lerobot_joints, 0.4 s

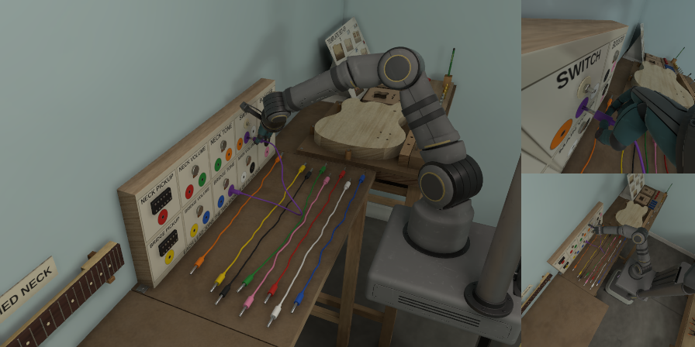R joints 35 33 36 94 109 -51 -41, 587 -145 157, 47 6 -88, -3 -100 -8, 3, tips 15 27 90, 15 47 92, 5 38 53. Torso joints 589. Base. Camera 65 917 797, 37 -76 -53, -90 -43 -2
{"j1.pos": 34.9, "j2.pos": 33.0, "j3.pos": 36.1, "j4.pos": 94.4, "j5.pos": 108.8, "j6.pos": -51.4, "j7.pos": -40.8, "grip.pos": 4, "thumb_x.pos": 15.3, "thumb_y.pos": 26.6, "thumb_z.pos": 90.2, "index_x.pos": 15.4, "index_y.pos": 46.9, "index_z.pos": 92.0, "middle_x.pos": 5.2, "middle_y.pos": 37.8, "middle_z.pos": 52.6, "t1.pos": 588.8, "forward.pos": 0.0, "left.pos": 0.0, "turn_left.pos": 0.0}

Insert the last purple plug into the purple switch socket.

{"j1.pos": 34.4, "j2.pos": 34.1, "j3.pos": 36.0, "j4.pos": 92.9, "j5.pos": 108.7, "j6.pos": -51.9, "j7.pos": -41.2, "grip.pos": 0, "thumb_x.pos": 18.2, "thumb_y.pos": 49.6, "thumb_z.pos": 75.2, "index_x.pos": 21.4, "index_y.pos": 24.9, "index_z.pos": 73.0, "middle_x.pos": 5.2, "middle_y.pos": 37.8, "middle_z.pos": 52.5, "t1.pos": 588.8, "forward.pos": 0.0, "left.pos": 0.0, "turn_left.pos": 0.0}
